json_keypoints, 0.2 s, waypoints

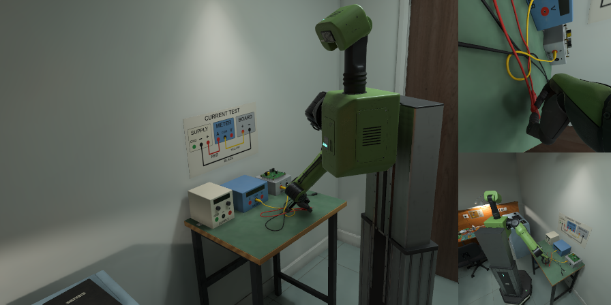R 6 -480 21, -66 -6 -75, 10 -100 -1, 2, tips 18 34 106, 18 59 108, 6 43 74, -10 40 65. Base. Camera 573 957 801, -14 -95 -29, -98 17 -8
{"arm": {"points": [86.0, -472.7, 110.6, 5.3, -468.8, 21.1, 7.4, -491.0, 21.0], "thumb": [17.6, 33.6, 106.2], "index": [18.2, 58.7, 107.8], "middle": [5.8, 43.1, 74.0], "ring": [-10.1, 40.0, 65.4]}, "base": [0.0, 0.0, 0.000]}

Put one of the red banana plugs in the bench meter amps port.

{"arm": {"points": [102.5, -469.6, 135.2, 21.4, -478.5, 46.6, 27.5, -498.0, 45.3], "thumb": [17.6, 38.6, 104.2], "index": [18.2, 56.7, 106.7], "middle": [6.8, 43.0, 71.2], "ring": [-10.1, 40.0, 62.6]}, "base": [0.0, 0.0, 0.001]}
